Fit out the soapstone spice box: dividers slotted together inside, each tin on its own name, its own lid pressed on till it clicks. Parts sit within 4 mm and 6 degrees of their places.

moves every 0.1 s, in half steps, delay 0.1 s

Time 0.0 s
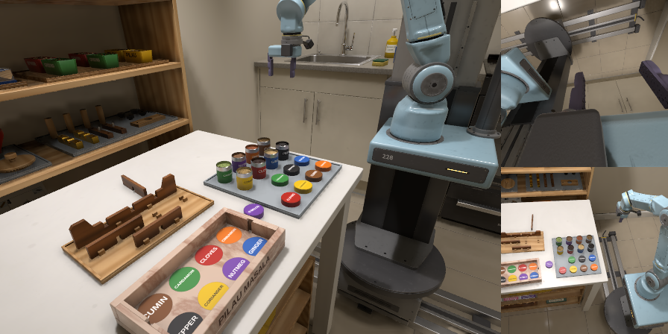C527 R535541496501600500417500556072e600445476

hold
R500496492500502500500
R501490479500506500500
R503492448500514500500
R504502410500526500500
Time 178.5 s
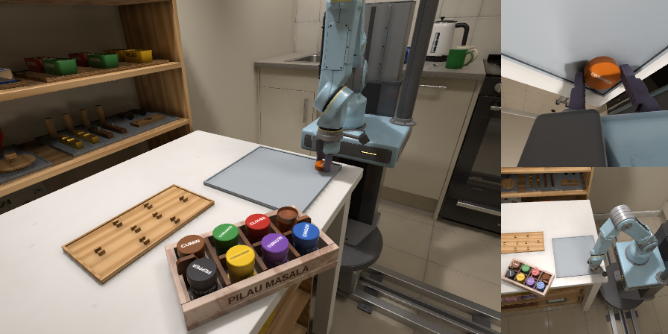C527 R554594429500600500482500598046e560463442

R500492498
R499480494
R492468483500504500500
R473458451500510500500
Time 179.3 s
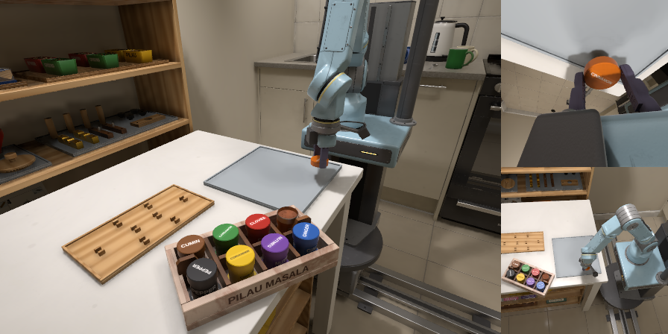C527 R545583412500600500494500600046e565459444

R434482374498528500500
R437488378498526500500
R437490380498524500500e474564445
R440494383498524500500
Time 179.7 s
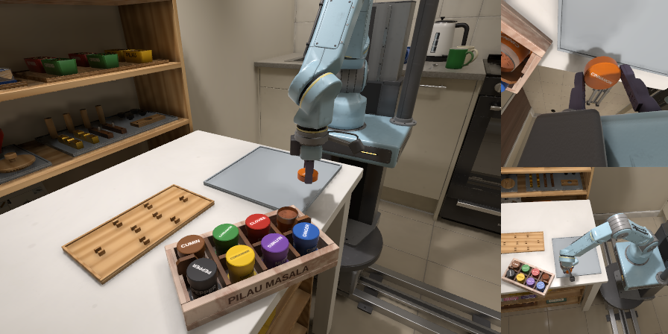C527 R531579385500600501514499599046e562470433

R442496391498524500500
R455498412498518500500
R467500440498512500500
R481500466498506500500
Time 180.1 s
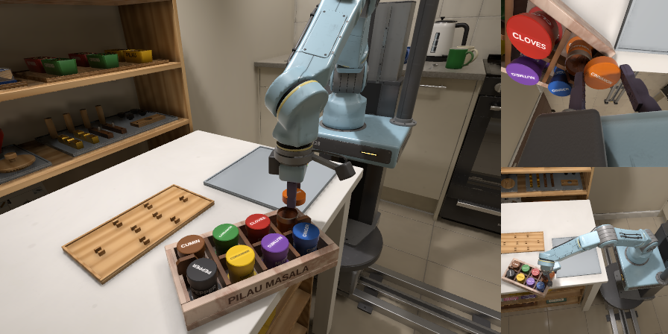C527 R519578362500600501530499595046e557485421

R490500484500504500500
hold
R498500499
hold
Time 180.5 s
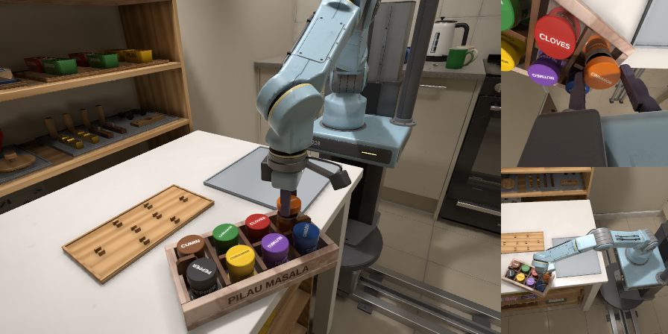C527 R517577357500600501534500594046e555490419

hold
hold
R500508498
R498518499500500498500
R498524500
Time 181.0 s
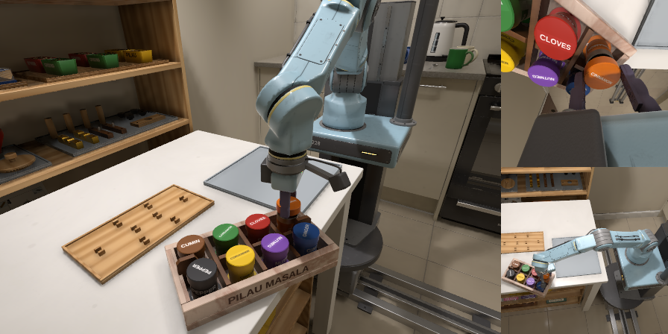C527 R517579357500600500534500594046e555490418

R499524502
R502524500
R500526498
R500520500
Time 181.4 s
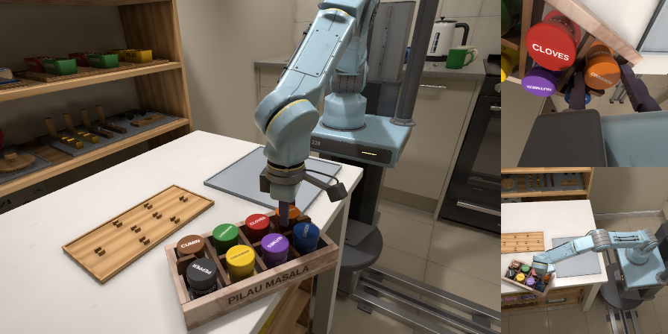C527 R516583357501600501534499594046e554493417

R500520498
hold
hold
hold
R500508498500500500510
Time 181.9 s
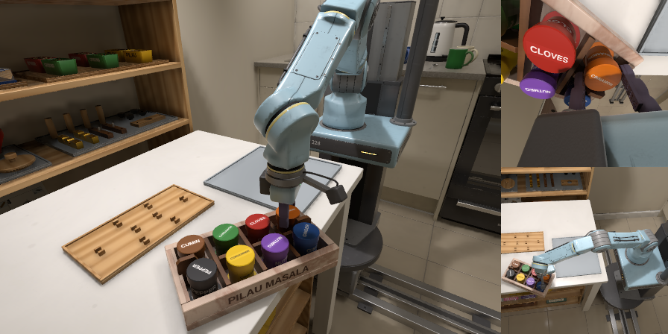C527 R516584357501600501534499594046e554494417

R500502498500500500505
R500494498
R500484498
R501476498500498500500
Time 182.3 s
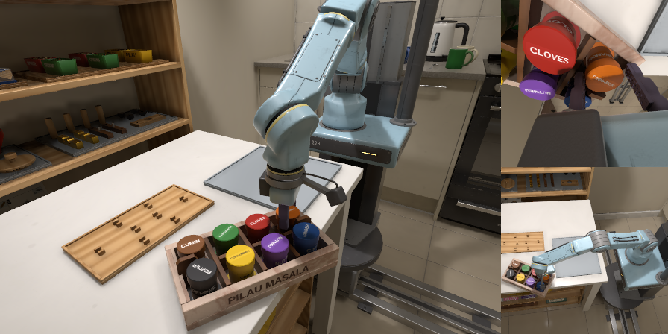C527 R516584357501600501534498594051e554494417

R506464499500494498500
R521454501500476500500
R539456501500454500521
R564482501500432500500
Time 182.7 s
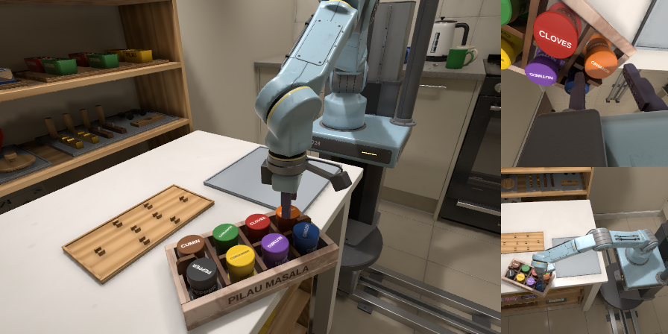C527 R518577357501600501526499596051e555490419

R575512502499416502500
R570542501499420502500
R554560501500438500500
R529564499500466500500
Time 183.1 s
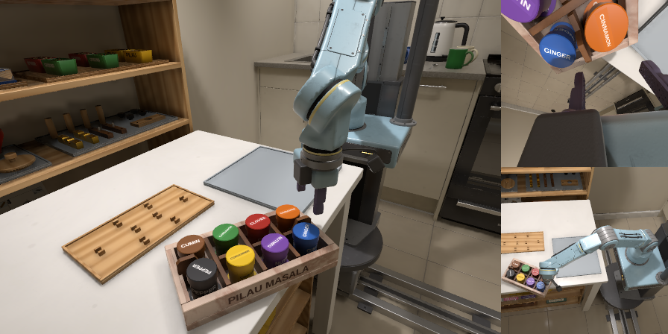C527 R532578357500600501471499596072e559485421

R508556500
R498538500
R496520499
R498506499
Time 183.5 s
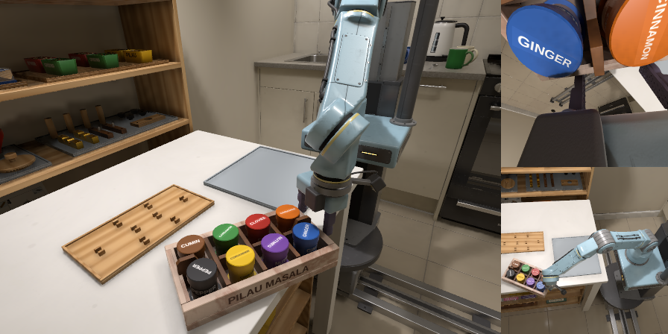C527 R536590357500600501457499590072e559490418

hold
hold
hold
R495500497
R489498497
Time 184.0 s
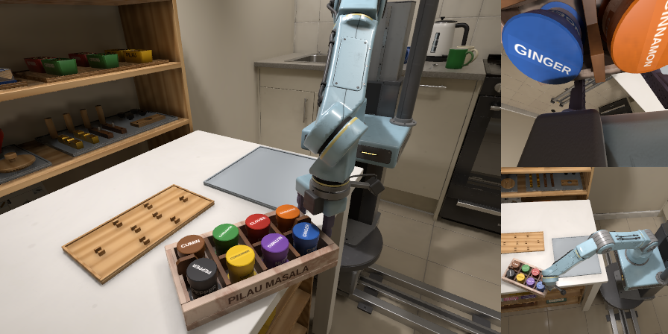C527 R536591357500600501457500590072e558490417

R483500498498498500500
R478500501498494500500
R466500504498490500500
R454500505499484502500
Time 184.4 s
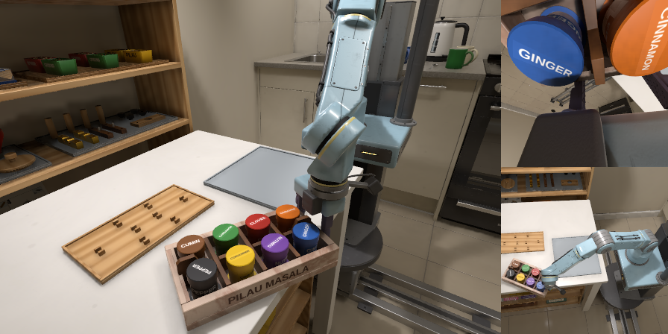C527 R535591357501600500457500590071e557491417

R445500510499478502500
R437500512499474502500
R433500511500472500500
R434500508500474500500
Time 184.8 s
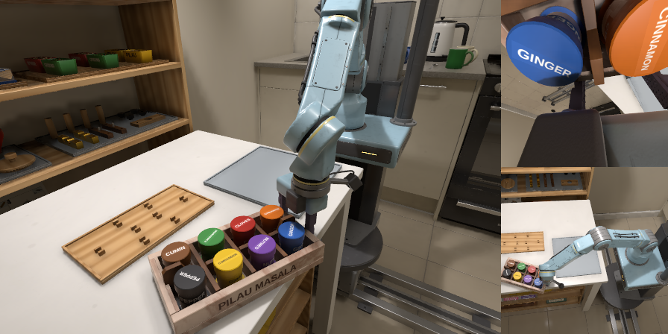C527 R526591359501600500446500584071e551492419

R429500503497472503500
R422500501497468505500
R425500496497466503500
R435500496497470503500
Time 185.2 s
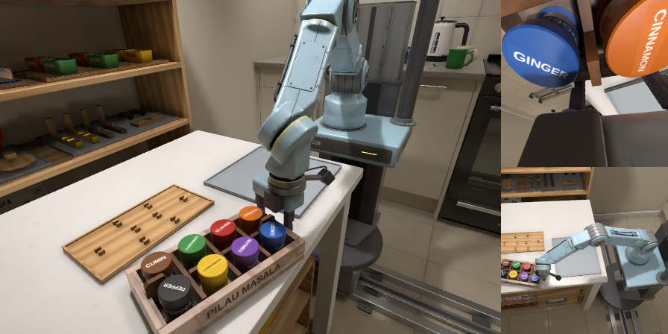C527 R516591361501600501435500576070e544494421

R460500498499478502500
R476500496
R486500495498490500500
hold
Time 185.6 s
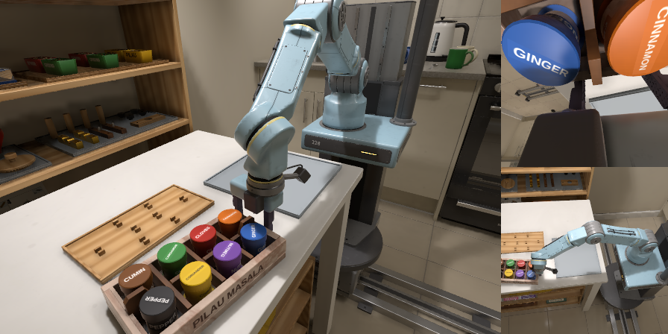C527 R508591361501600501427500568071e539497422

R488500495
hold
R491498496
R500490506498492500500
R513474517500494500500
R533444533500498500500
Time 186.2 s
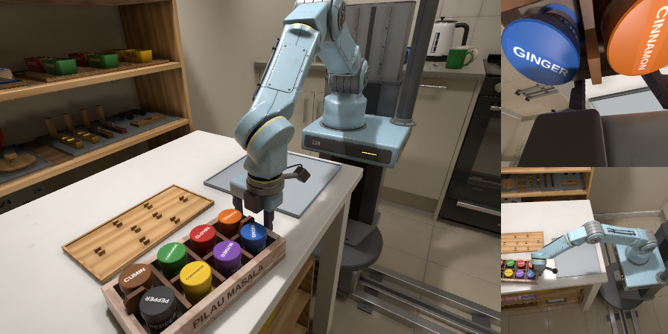C527 R508590361501600500426500567072e539496423

R546420542500502500500
R542408543
R536410536
R527430526
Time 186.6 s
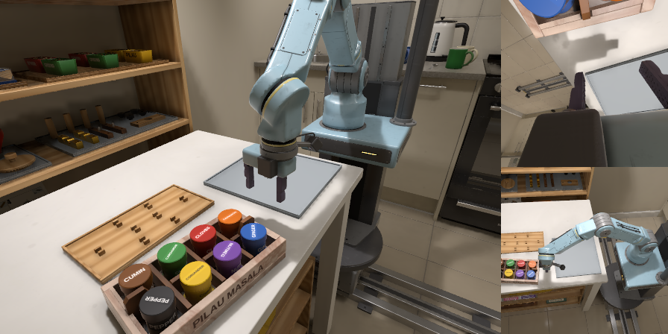C527 R515575369501600500427500568072e545480431

R516456517
R506478509
R503488503
R502494501
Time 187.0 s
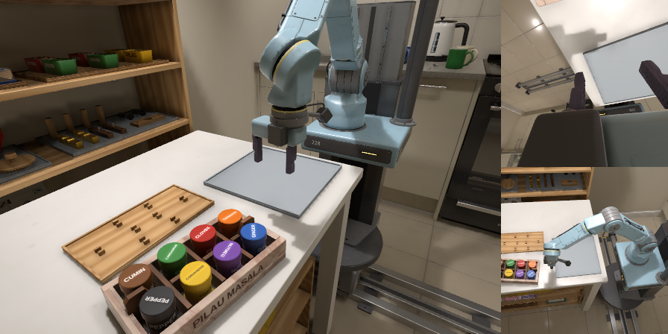C527 R519564373501600500426500568072e549471437

hold
R500500500
hold
hold
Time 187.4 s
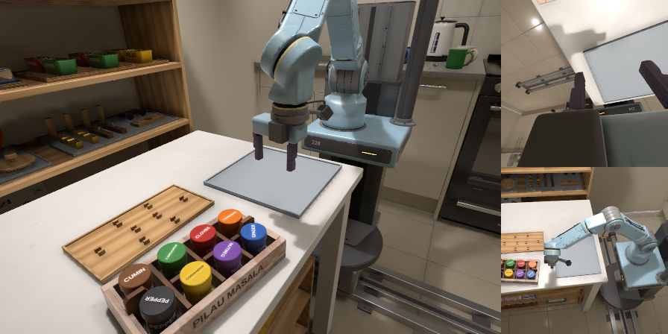C527 R519563374501600501426500568072e550471437

hold
hold
hold
hold
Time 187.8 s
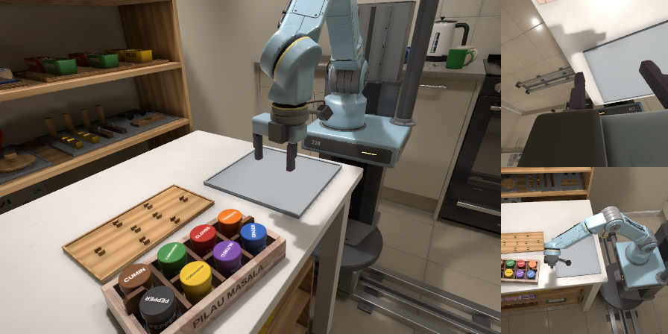C527 R519563374501600501426500568072e549471437

hold
hold
hold
hold
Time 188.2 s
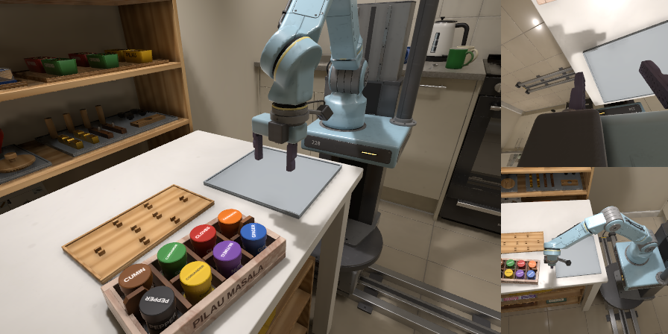C527 R519563374501600501426500568072e549471437

done
